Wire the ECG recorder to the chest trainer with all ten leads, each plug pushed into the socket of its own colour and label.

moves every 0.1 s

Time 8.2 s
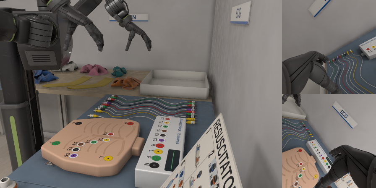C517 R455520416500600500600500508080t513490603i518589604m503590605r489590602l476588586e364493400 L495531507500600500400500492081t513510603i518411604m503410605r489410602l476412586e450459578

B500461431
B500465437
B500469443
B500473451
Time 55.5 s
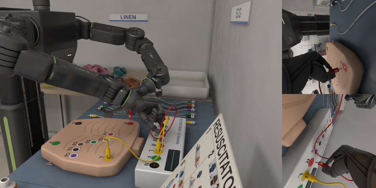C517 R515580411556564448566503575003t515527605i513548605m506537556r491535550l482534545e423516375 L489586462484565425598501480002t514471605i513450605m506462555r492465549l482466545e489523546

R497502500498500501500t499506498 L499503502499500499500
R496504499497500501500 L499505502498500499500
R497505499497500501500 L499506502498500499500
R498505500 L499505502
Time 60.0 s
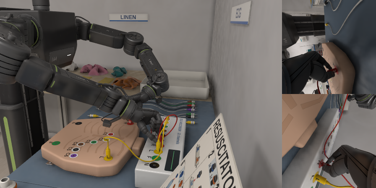C517 R514588410556563446566505575001t517530604i513548605m506538553r492537547l481535543e424521376 L490593462485563424598500480000t513469604i513451606m506462553r492464547l482465543e488529545

Rt501526488i506472485
R499500500t500509497i502490496
R499498501t500499500i500501500
R500496501t500499500i500501500
R501494501t501498500i500501500
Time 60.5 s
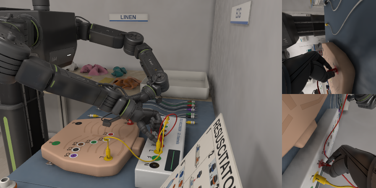C517 R514588411556563446566506575003t517528604i513550606m506538553r492537547l481535543e424520376 L490593462485563424598500480000t514469604i513451606m506462553r492464547l482465543e488529545

R501490500t500498500i500501500
R500487500t499496499i499504499m500500501r500499501l500500501e500490499
R500487500t497496500m500501503r500500503l500500502
R500489500t497498500m500499504r500499504l500499503
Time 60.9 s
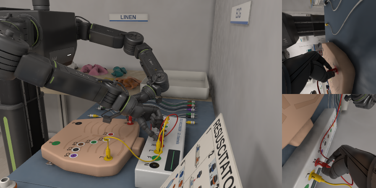C517 R514584410556563446566506575008t516524604i513553605m506538554r492536548l481535544e424518376 L490593462485563424598500480000t514469604i513451606m506462553r492464547l482465543e488529545

R500493501m500498507r500497504l501498505
Rt498501500r500498504
R500498501m499501503r500499504l500500502
Rm499500502l500500501
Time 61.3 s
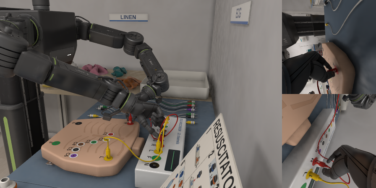C517 R514582411556563446566506575008t513524604i513555605m506537560r492534553l482533548e424517376 L490593462485563424598500480000t514469604i513451606m506462553r492464547l482465543e488529545

Rl500500501
Rm500500501r500500501l501499502
Rm500500501l500500501
R500500500l500500501
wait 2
R501501499t500504500i501496500
R502502499
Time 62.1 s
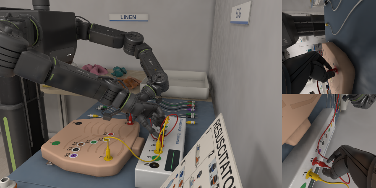C517 R514582410556563446566506575007t513525604i513554605m505536562r492534555l482533550e424517376 L490593462485563424598500480000t514469604i513451606m506462553r492464547l482465543e488529545

hold
R501502500t500503500i500496500
R500502500t500503500i500496500
R500502500t500501500i500496500
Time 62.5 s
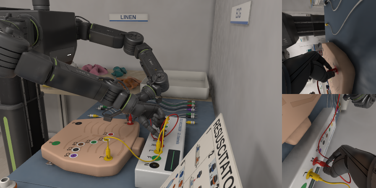C517 R515583410556563446566506575001t513529604i513550605m505537562r492534555l482533550e424517376 L490593462485563424598500480000t514469604i513451606m506462553r492464547l482465543e488529545

R500502500t500499500i500499500
Rt501506498i501494498m500500499r500500499l501500499
Rt502514496i502488495m500500497r500500497l501500498
Rt503518494i503484493
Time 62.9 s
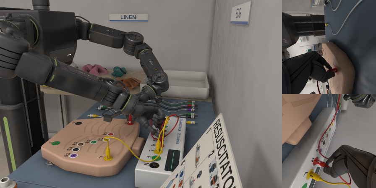C517 R515583410556563446566506575000t511530604i513548605m505537561r492534554l482533549e424517376 L490593462485563424598500480000t514469604i513451606m506462553r492464547l482465543e488529545

Rm500500497l500500498
Ri503484493m500500497r500500498l500500498
Rr500500498
hold
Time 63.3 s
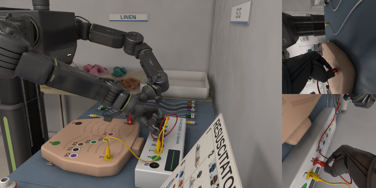C517 R515583410556563446566505575000t511532604i515547605m505537558r492534552l482533547e424517376 L490593462485563424598500480000t514469604i513451606m506462553r492464547l482465543e488529545

Rt503510496i501490496m501500500
R500500499t502500499i499500499m500500503r500500502l500500501
R499499500t502493501i499507501m500500505r500500504l500500502
R499498501t502493501i498508501
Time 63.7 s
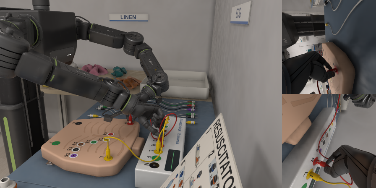C517 R515583410556563446566505575000t511530603i514549605m505537560r492533553l482533548e424517376 L490593462485563424598500480000t514469604i513451606m506462553r492464547l482465543e488529545

R499497502t502493501i498508501m500500502
Rt501496500i499503500m500500501r500500501l500500501
Rt500499500l500500501
hold
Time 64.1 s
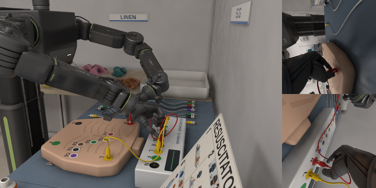C517 R515583410556563446566506575009t513524604i513555605m505537562r492533555l482533549e424517376 L490593462485563424598500480000t514469604i513451606m506462553r492464547l482465543e488529545

R500499501
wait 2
Rt500505500i501496500
R499500501 Lt510467480i509535477
Rt500505500i500495500
R499501500t500504500i500495500
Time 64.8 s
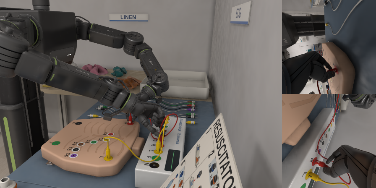C517 R515583411556563446566506575003t513528604i514551605m505537562r492533555l482533549e424517376 L490593462485563424598500480000t515469604i513451605m506462553r492464547l482465543e488529545

R500502500t500504500i500495500
R500502500t500504500i501495500
Rt500502499i500497499
Rt501507497i501493497m500500498r500500499 Lt507467481
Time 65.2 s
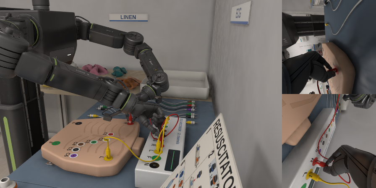C517 R515583411556563446566505575000t512530605i513548606m505537562r492533555l482533549e424517376 L490593462485563424598499480000t517469604i513451605m506462553r492464547l482465543e488529545

Rt502513495i502488494m500500497r500500497l500500498
Rt503517494i503484493l501500498 L500503499t499473485i509535476
Rt503516493m500500497
Rt502516494m500500497r500500498l501501498
